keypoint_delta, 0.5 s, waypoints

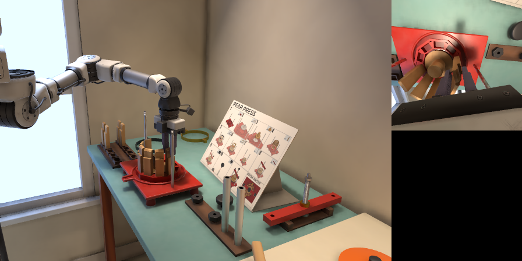R -86 442 1077, -1 100 -1, 72 0 -69, 26. Base. Camera 1349, 1 32 95, 100 -2 0

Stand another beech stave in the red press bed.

R475444577498500504504500498 B500500500
